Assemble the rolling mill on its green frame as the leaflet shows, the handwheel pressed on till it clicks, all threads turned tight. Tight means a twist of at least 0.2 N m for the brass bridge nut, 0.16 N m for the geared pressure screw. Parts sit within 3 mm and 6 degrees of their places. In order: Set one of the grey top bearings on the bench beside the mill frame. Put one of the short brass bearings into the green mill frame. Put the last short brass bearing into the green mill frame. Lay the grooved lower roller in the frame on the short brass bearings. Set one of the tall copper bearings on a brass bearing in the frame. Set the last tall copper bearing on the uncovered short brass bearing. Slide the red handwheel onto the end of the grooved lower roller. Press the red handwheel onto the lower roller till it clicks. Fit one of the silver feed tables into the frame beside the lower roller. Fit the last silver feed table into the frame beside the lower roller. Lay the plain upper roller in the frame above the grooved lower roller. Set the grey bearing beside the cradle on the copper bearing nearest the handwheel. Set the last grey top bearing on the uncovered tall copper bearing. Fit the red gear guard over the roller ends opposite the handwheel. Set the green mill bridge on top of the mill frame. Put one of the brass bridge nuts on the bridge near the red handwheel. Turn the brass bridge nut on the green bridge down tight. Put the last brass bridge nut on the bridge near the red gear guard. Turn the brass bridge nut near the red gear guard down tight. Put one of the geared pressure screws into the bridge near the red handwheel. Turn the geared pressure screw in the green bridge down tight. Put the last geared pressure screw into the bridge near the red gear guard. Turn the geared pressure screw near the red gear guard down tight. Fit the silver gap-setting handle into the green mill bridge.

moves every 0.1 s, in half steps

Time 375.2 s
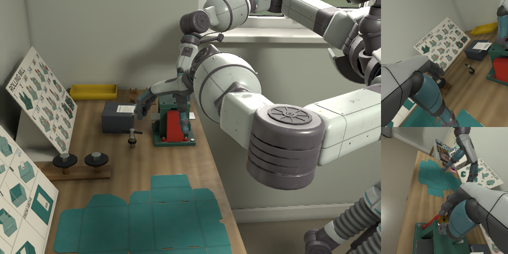C527 R499637583498600497470497405016t521539653i533576654m509575655e588567684 L483632523487599505592514464119t521513652i534371654m509370655e540578397

R500506500500506500500
R500506500500516500500
R500508500500524500500
R501508502500530500500
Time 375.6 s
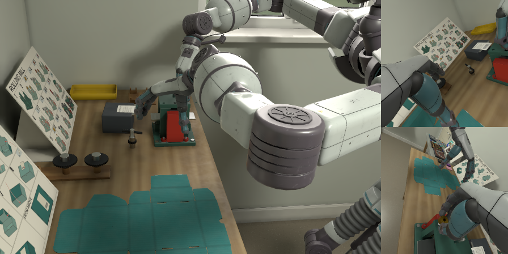C527 R499637583498600497460497408016t520539653i533576654m509575655e590566685 L483632523487599505592514464119t521513652i534371654m509370655e540578397

R501510502500534500500m499484492e514482504
R501512502500538500500e515474502
R500512500500540500500e514478504
R501514502500542500500
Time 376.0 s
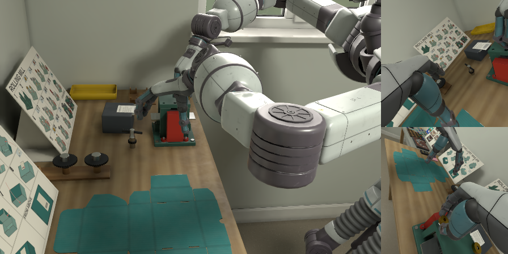C527 R499638583497600498437496423016t519539653i533576654m509576654e593562686 L484632523487599505592514464119t521513652i534371654m509370655e540578397

R500512503500542500500
R498512501500528500500
Rt505528490m498483492
hold
